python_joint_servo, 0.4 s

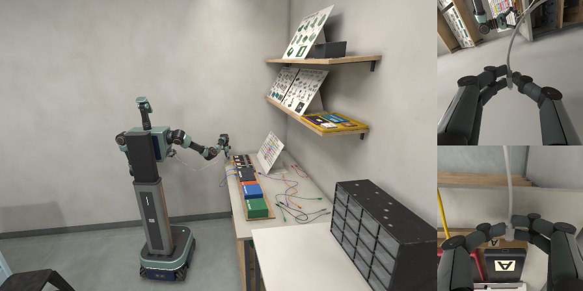R joints 27 41 71 31 -98 -30, 524 -556 856, 5 -10 -99, 96 29 2, 5, tips 0 -13 129, 12 8 130, -12 11 131. L joints 2 -5 95 85 -74 -101, 496 -13 942, 29 -96 2, 30 7 -95, 2, tips 0 10 146, 12 -10 147, -12 -9 147. Torso joints 701. Base. Camera -1553 -856 1800, 92 17 -35, 15 -99 -8
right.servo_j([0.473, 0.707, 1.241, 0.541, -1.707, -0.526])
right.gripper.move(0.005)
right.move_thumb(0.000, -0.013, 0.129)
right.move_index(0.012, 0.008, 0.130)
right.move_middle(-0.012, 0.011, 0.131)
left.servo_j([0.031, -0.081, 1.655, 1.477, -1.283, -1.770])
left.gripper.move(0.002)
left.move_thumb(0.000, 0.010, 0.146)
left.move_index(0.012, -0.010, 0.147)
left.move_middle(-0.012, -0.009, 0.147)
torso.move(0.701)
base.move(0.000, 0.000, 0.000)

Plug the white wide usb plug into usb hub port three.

right.servo_j([0.475, 0.709, 1.241, 0.542, -1.709, -0.527])
right.gripper.move(0.000)
right.move_thumb(0.000, -0.002, 0.122)
right.move_index(0.012, 0.000, 0.125)
right.move_middle(-0.012, 0.000, 0.125)
left.servo_j([0.032, -0.075, 1.654, 1.482, -1.283, -1.768])
left.gripper.move(0.000)
left.move_thumb(0.000, -0.011, 0.135)
left.move_index(0.012, 0.006, 0.140)
left.move_middle(-0.012, 0.007, 0.140)
